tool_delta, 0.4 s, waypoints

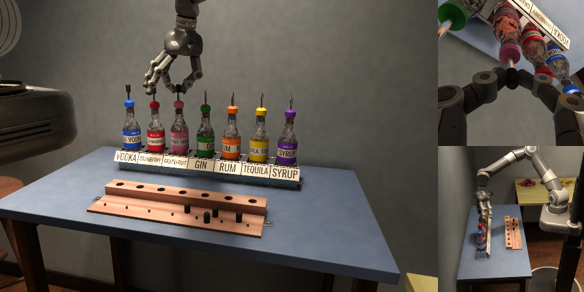R -123 124 960, -16 97 19, -92 -8 -38, 6, tips 0 -15 174, 30 95 176, 0 14 177, -30 94 176. Camera 406, 0 31 95, 100 -1 0

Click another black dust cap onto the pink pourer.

R501500505500500500505t500497500i500501499m500503501r500501500
